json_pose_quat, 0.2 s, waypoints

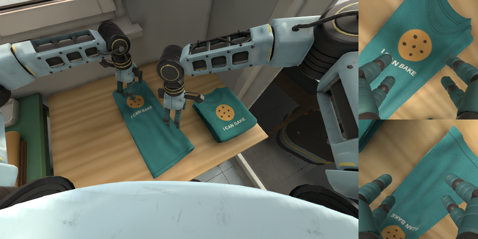R 383 22 119, -8 -3 -100, -97 21 7, 71, tips 18 -44 131, 19 44 131, -19 43 131, -19 -43 131. L 509 211 120, 7 7 -100, 98 -21 5, 71, tips 18 44 131, 19 -44 131, -19 -44 131, -19 43 131. Base. Camera 119 3 579, 47 1 -88, 3 -100 0
{"right": {"position": [0.383, 0.022, 0.119], "rotation": [0.041, 0.628, -0.777, -0.014], "gripper": 0.071, "thumb": [0.018, -0.044, 0.131], "index": [0.019, 0.044, 0.131], "middle": [-0.019, 0.043, 0.131], "ring": [-0.019, -0.043, 0.131]}, "left": {"position": [0.509, 0.211, 0.120], "rotation": [0.007, -0.778, -0.627, -0.049], "gripper": 0.071, "thumb": [0.018, 0.044, 0.131], "index": [0.019, -0.044, 0.131], "middle": [-0.019, -0.044, 0.131], "ring": [-0.019, 0.043, 0.131]}, "base": [0.000, 0.000, 0.000]}

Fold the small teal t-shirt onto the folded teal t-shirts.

{"right": {"position": [0.404, 0.040, 0.121], "rotation": [0.027, 0.697, -0.717, -0.009], "gripper": 0.072, "middle": [-0.019, 0.044, 0.131], "ring": [-0.019, -0.044, 0.131]}, "left": {"position": [0.476, 0.217, 0.121], "rotation": [-0.006, -0.717, -0.696, -0.034], "ring": [-0.019, 0.044, 0.131]}}
